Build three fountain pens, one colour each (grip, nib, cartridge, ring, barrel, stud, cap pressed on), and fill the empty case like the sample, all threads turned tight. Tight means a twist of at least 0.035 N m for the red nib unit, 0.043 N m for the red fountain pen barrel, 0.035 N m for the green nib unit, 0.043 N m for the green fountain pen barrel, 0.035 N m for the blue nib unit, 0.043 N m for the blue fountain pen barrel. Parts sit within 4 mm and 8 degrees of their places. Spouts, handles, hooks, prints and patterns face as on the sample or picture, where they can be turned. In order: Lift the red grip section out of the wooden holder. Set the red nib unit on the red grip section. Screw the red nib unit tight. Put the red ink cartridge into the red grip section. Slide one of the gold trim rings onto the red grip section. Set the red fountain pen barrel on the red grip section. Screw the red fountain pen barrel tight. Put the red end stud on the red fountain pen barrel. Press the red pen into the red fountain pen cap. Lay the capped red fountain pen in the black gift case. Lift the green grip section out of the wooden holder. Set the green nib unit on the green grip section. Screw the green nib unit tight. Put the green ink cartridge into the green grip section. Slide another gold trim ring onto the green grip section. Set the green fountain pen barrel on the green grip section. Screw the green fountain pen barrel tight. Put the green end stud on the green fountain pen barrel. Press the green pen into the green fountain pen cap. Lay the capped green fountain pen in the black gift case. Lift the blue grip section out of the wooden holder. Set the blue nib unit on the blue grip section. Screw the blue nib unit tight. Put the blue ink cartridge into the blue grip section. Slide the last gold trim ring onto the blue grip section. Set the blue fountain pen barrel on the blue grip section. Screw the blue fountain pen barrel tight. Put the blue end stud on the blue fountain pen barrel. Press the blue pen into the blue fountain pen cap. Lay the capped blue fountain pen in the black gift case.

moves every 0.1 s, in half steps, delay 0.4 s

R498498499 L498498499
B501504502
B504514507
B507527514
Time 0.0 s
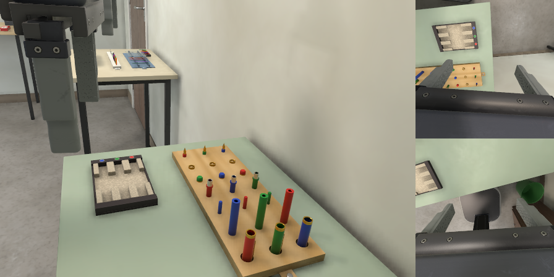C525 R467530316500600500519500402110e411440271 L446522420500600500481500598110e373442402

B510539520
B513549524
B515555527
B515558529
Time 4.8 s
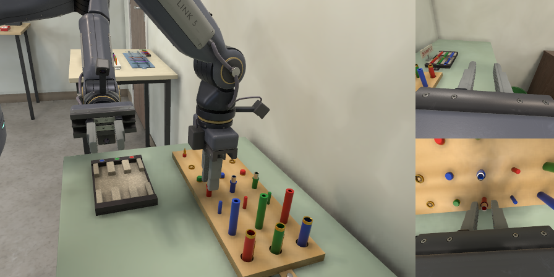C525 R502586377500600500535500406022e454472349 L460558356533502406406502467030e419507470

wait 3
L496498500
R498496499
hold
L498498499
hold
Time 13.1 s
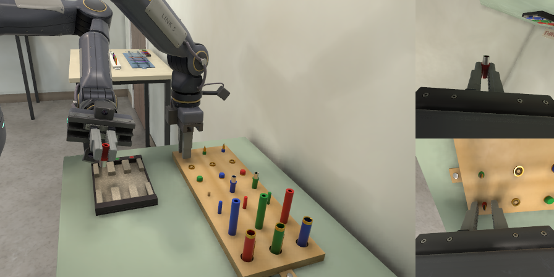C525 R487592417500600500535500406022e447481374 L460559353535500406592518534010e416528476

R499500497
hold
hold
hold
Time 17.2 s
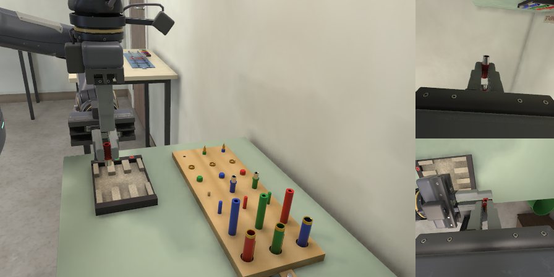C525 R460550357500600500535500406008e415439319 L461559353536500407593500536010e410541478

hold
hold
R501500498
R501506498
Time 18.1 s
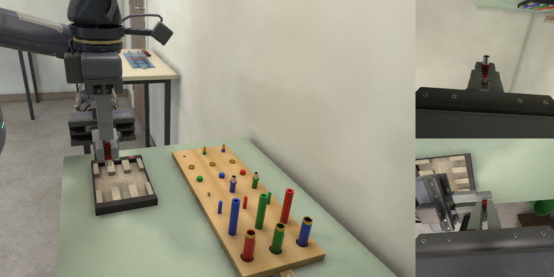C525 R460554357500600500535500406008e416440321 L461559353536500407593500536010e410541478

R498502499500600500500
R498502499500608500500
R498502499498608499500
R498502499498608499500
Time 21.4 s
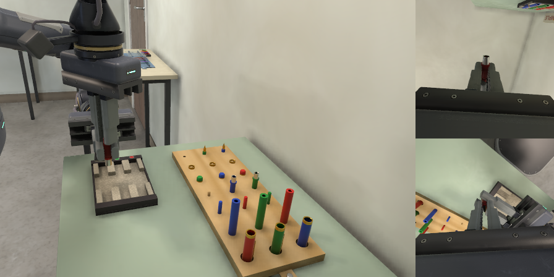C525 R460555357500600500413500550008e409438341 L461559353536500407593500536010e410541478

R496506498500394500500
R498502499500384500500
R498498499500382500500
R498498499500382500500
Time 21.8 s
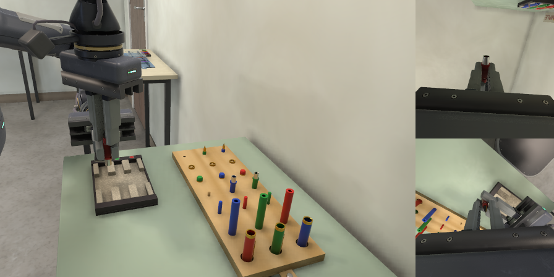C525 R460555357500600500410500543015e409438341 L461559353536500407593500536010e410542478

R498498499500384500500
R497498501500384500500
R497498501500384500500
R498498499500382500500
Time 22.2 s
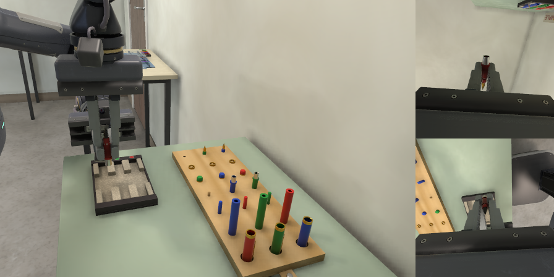C525 R460556357500600500408500460015e413439332 L461559353536500407593500536010e410542478

R498498499500384500500
R498498499500384500500
R498498499500382500500
R497498501500384500500
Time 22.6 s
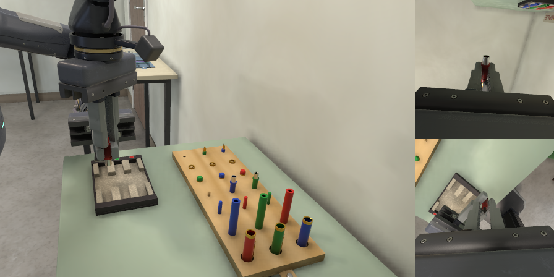C525 R460556357500600500473500404015e416439326 L461559353536500407593500536010e410541478

R497498501500384500500
R498498499500384500500
R498498499500384500500
R498498499500382500500
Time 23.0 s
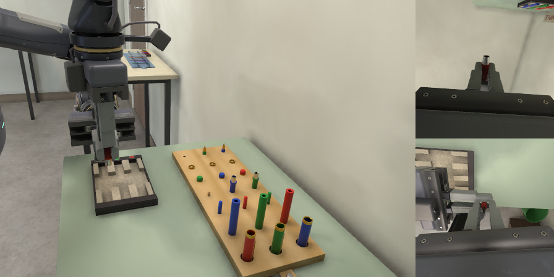C525 R460556357500600500558500419015e418440321 L461559353536500407593500536010e410541478

R498498499500382500500
R498498499500384500500
R497498501500382500500
R497498501500382500500
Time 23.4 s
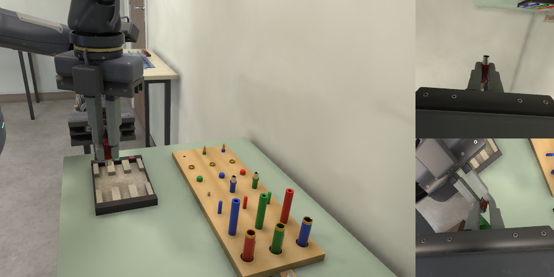C525 R460555357500600500600500493015e420442317 L461559353536500407593500536010e410541478

R497498501500382500500
R498498499500384500500
R498500499500382500500
R498500499500382500500
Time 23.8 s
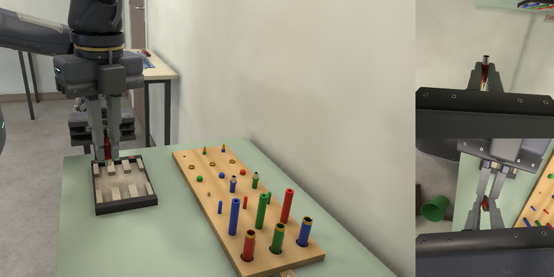C525 R460555357500600500568500573015e422443313 L461559353536500407593500536010e410541478

R498498499500410500500
R498498499500456500500
hold
R497498501
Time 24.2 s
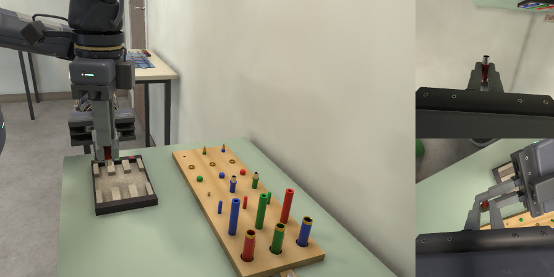C525 R460555357500600500485500599015e424444310 L461559353536500407593500536010e410541478

hold
R497498501502502501494
hold
R498500499501500498494
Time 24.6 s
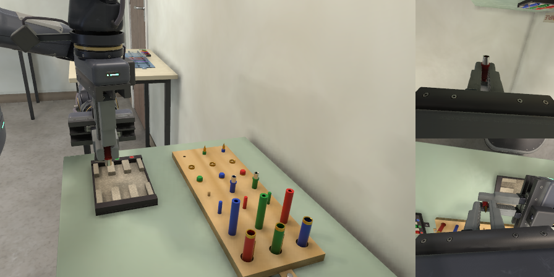C525 R460555357500600499446500584015e425445309 L461559353536500407593500536010e410541478

R498500499499500497496
R498498499500500500500
hold
R498498499500500500497
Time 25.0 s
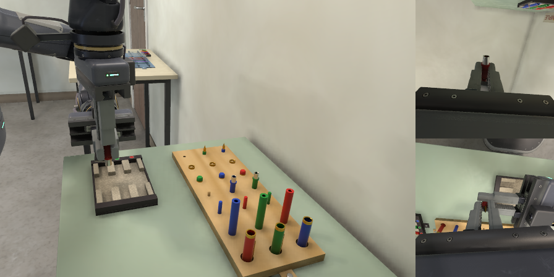C525 R460555357500600500447499585009e424445309 L461559353536500407593500536010e410541478

R498500499498500499497
R498500499500500500497
R498498499500500500500
R498498499500526500500
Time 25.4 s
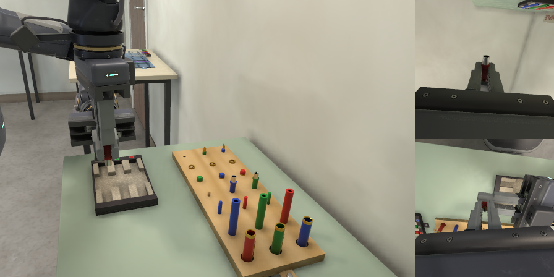C525 R460555357500600500447500585009e424445309 L461559353536500407593500536010e410542478

R498500499500574500500
R498500499500606500500
R498498499498616499500
R498498499498616499500e492492521
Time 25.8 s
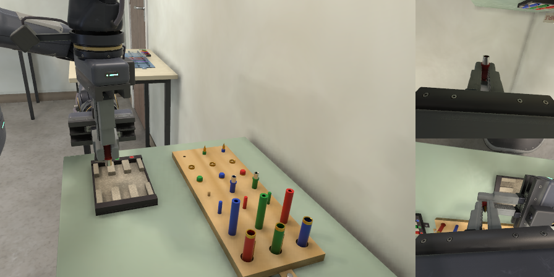C525 R460555357500600500449500586008e424445309 L461559353536500407593500536010e410541478

R498500499500618500500
R498500499500618500500
R498500499499618502500
R498498499499618502500
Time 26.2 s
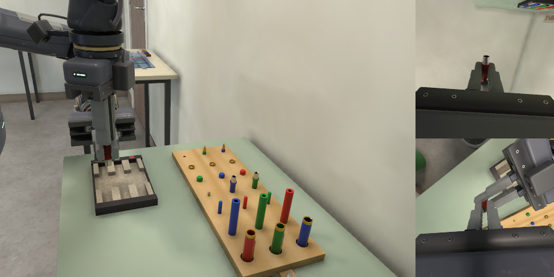C525 R460555357500600500524500597008e423444311 L461559353536500407593500536010e410541478

R498500499500618500500
R498500499498618499500
R498498499500620500500
R498500499500616500500
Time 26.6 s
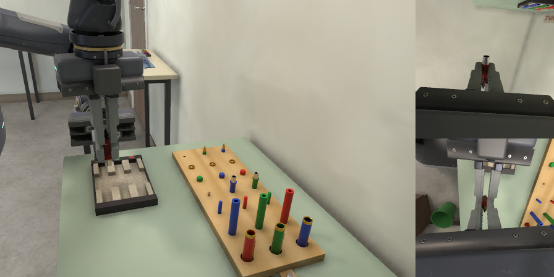C525 R460555357500600500591500542008e421442314 L461559353536500407593500536010e410541478

R498500499499618502500
R498500499499618502500
R498500499500618500500
R498500499500618500500
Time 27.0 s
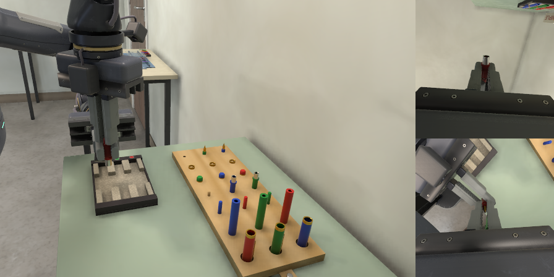C525 R460555357500600501590500456008e419441318 L461559353536500407593500536010e410541478

R498500499500616500500e489494528
R498498499500618500500
R497498501499618502500
R498500499499616502500
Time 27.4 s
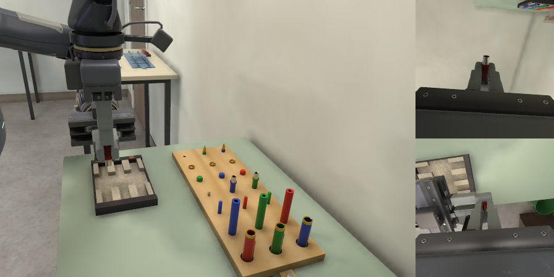C525 R460555357500600500521500402008e418440321 L461559353536500407593500536010e410541478

R498500499500616500500
R496500498498618499500
R498500499498618499500
R498500499500618500500
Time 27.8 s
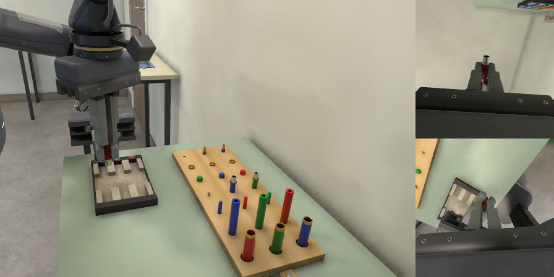C525 R460555357500600500438500422008e415439327 L461559353536500407593500536010e410541478

R498500499500616500500
R498500499500590500500
R498500499500544500500
R498500499
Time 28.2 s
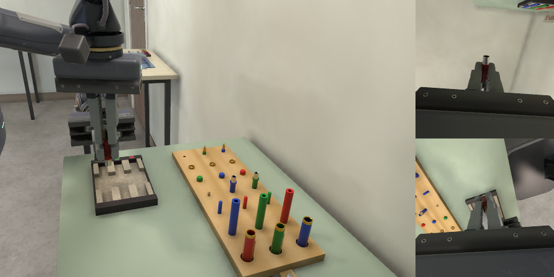C525 R460555357500600500400500500008e412438334 L461559353536500407593500536010e410541478

hold
hold
R498500499500500500507
hold
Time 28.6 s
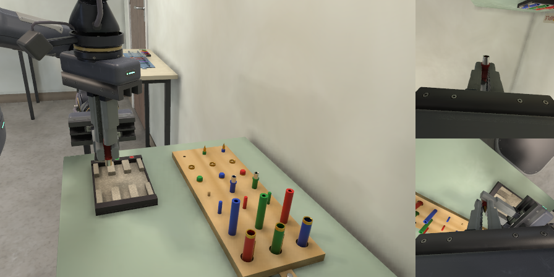C525 R460555357500600500414500550008e410438340 L461559353536501407593500536010e410541478

hold
hold
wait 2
R498498499500472500500
R498498499500426500500
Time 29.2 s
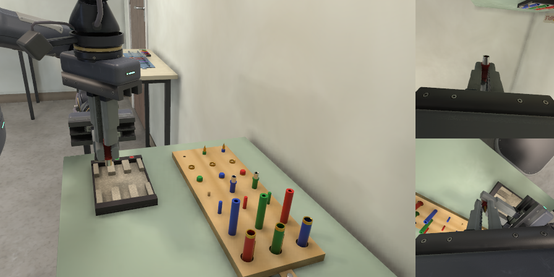C525 R460555357500600500414500550015e410438340 L461559353536500407593500536010e410541478

R498498499500394500500
R498498499500386500500
R497498501500384500500
R497498501500382500500
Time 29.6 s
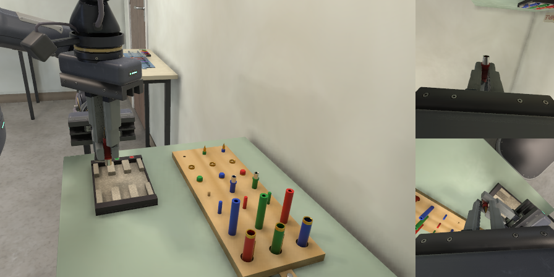C525 R460556357500600500406500535015e410438339 L461559353536500407593500536010e410541478

R498498499500384500500
R498498499500384500500
R498500499500382500500
R498500499500382500500
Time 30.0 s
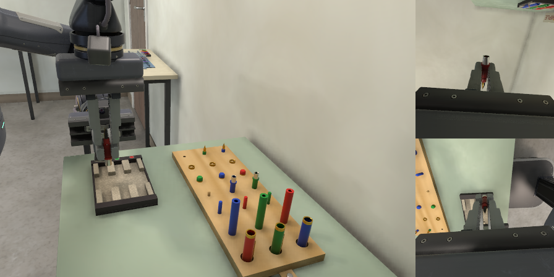C525 R460555357500600500413500450015e414439331 L461559353536500407593500536010e410542478

R498498499500384500500
R498498499502384501500
R498498499502382501500
R497500501500382500500
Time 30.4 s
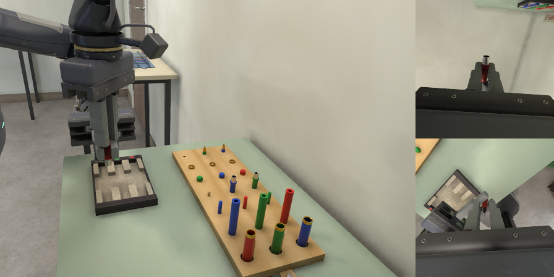C525 R460556357500600500484500401015e416439325 L461559353536500407593500536010e410541478

R497500501500382500500
R498498499500382500500
R498498499501382498500
R498500499501382498500
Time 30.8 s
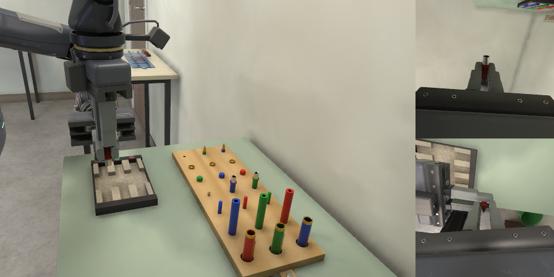C525 R460555357500600500566500425015e419441320 L461559353536500407593500536010e410541478

R497500501500384500500
R498498499500384500500
R498498499500384500500
R498498499500382500500
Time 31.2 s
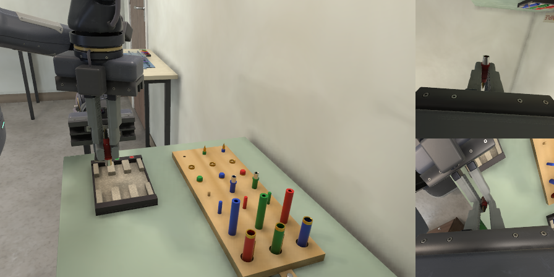C525 R460555357500600500600500505015e420442316 L461559353536500407593500536010e410541478

R497500501500384500500
R497500501501382498500
R498498499501382498500
R498498499500384500500
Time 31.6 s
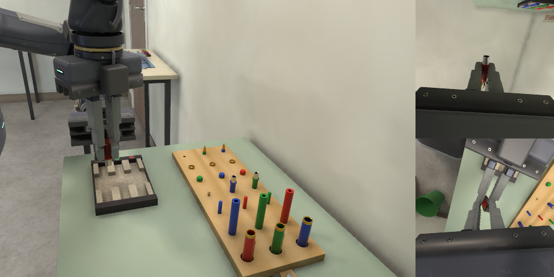C525 R460555357500600500559500581015e422443313 L461559353536500407593500536010e410541478

R498498499500410500500
R497500501500456500500
hold
hold
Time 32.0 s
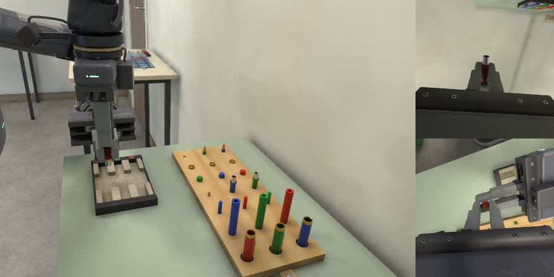C525 R460555357500600500474500597015e424445310 L461559353536500407593500536010e410541478

R498498499
R498498499500500500494
hold
R498498499500500500494
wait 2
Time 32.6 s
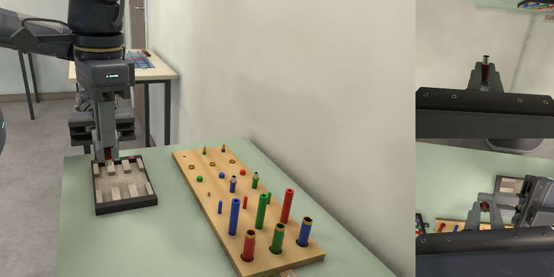C525 R459555357500600500446500584015e425445309 L461559353536500407593500536010e410541478

R498500499500500500497
hold
R498498499500500500497
R498498499500500500497
R498498499500500500497
R498498499500528500497
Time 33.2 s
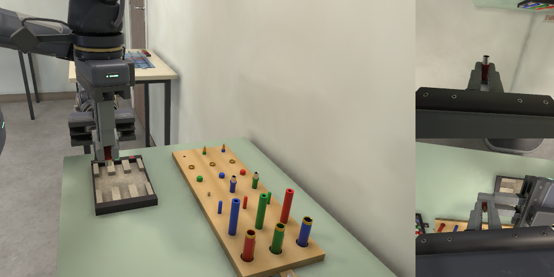C525 R459556357500600500446500584009e425445309 L461559353536500407593500536010e410542478

R498500499500574500500e492492516
R497500501498606499500
R497498501498618499500
R498498499500620500500
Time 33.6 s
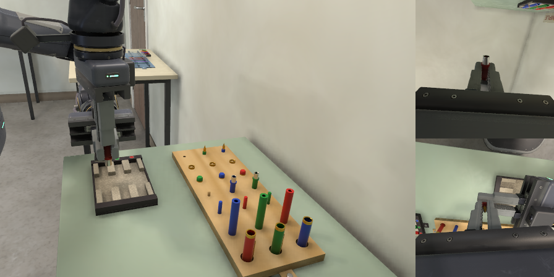C525 R459555357499600500448500586008e425445308 L461559353536500407593500536010e410542478

R498500499500616500500
R498500499500616500500
R498498499500616500500
R498498499500616500500
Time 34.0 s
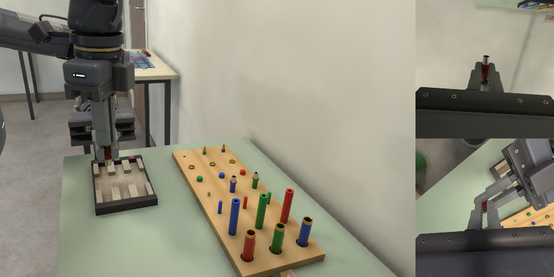C525 R459555357500600500525500597008e423444312 L461559353536500407593500536010e410541478

R498500499498618499500
R498500499499618502500
R498500499499616502500
R498500499500618500500
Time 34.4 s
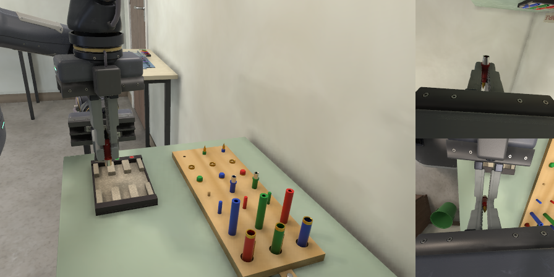C525 R460555357500600501591500542008e421442315 L461559353536500407593500536010e410541478

R498498499500616500500
R496498498499616502500
R498500499499620502500
R498500499500618500500
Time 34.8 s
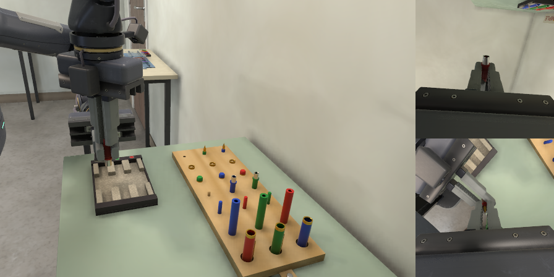C525 R460556357500600500589500455008e420441318 L461559353536501407593500536010e410541478

R498500499500618500500
R496500498500616500500
R498500499500614500500
R497500501500616500500e488496534
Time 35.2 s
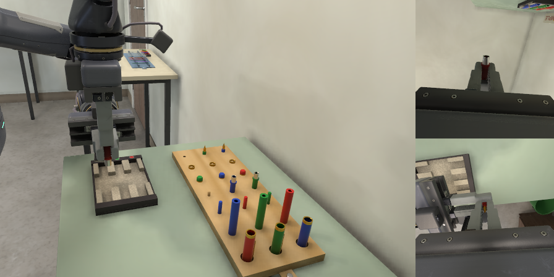C525 R460556357500600500521500402008e418440322 L461559353536501407593500536010e410541478

R497498501500616500500
R497498501500616500500
R498500499500618500500
R498500499500618500500
